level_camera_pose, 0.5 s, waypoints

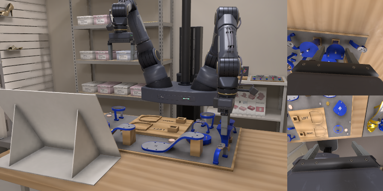R -110 91 1286, 0 100 0, -91 0 41, 110. L 294 328 904, 0 100 0, -40 0 -92, 68. Base. Camera 1199, 0 22 98, 100 2 0
R473523571500600500409500541110 L573582476500600500460500408068 B500500500

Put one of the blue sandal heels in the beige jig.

L573582476500600500460500408039
